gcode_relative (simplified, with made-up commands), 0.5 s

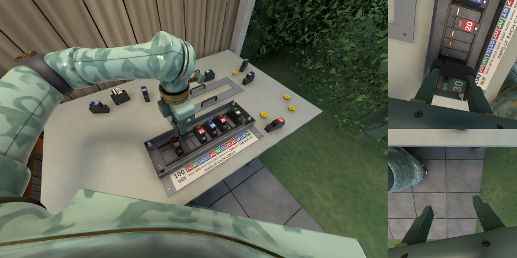R 391 -401 212, 0 0 -100, 80 -60 0, 66. L 373 94 150, -1 2 -100, -76 -65 -1, 43. Base. Head 9 56. Camera 140 10 490, 55 9 -83, 15 -99 0

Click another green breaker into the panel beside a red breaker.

T2 G91 G1 X-0.3 Y-5.0 Z-17.1 A0.1 B-0.2 C-0.3 S31.2
